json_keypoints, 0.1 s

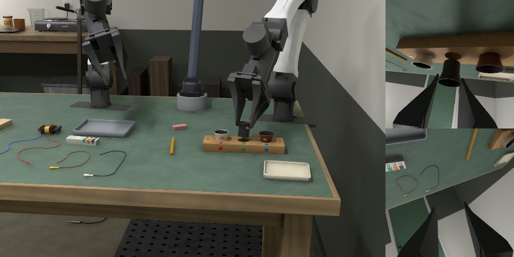R 356 -112 163, 60 48 -64, -40 87 28, 46. L 339 223 68, 69 -21 -69, 28 96 -1, 36. Camera 1456 371 417, -92 -23 -31, -25 97 0
{"right": {"points": [283.7, -169.5, 239.2, 369.2, -140.5, 153.5, 343.0, -83.2, 171.9]}, "left": {"points": [255.5, 247.2, 150.6, 346.4, 249.7, 67.4, 330.8, 195.5, 67.8]}}

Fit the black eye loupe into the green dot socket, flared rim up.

{"right": {"points": [283.7, -169.4, 239.1, 369.2, -140.5, 153.4, 343.0, -83.1, 171.8]}, "left": {"points": [253.3, 247.2, 142.5, 342.8, 244.9, 59.3, 329.9, 200.3, 59.6]}}
